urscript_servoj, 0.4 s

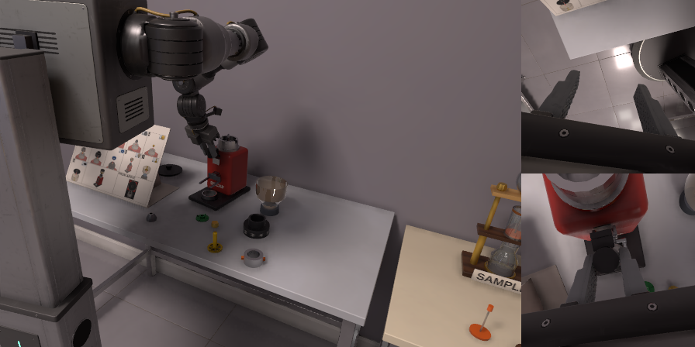R joints 91 10 -125 98 -64 -28 20, 559 -159 203, 40 -16 -90, -36 -93 1, 27. L joints 112 52 -117 132 -74 3 -53, 401 331 346, 0 0 -100, -65 -76 0, 66. Torso joints 908. Base. Camera -619 -575 703, 89 17 -42, 22 -97 6
servoj([1.5870, 0.1811, -2.1814, 1.7122, -1.1192, -0.4831, 0.3497]) # right
rq_move(193) # right
servoj([1.9495, 0.9049, -2.0470, 2.3002, -1.2853, 0.0592, -0.9300]) # left
rq_move(101) # left
set_torso([0.908])
set_base([0.000, 0.000, 0.0000])

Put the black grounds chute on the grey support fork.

servoj([1.5726, 0.1894, -2.1845, 1.6839, -1.0904, -0.4838, 0.3129]) # right
rq_move(255) # right
set_base([0.000, 0.000, -0.0002])
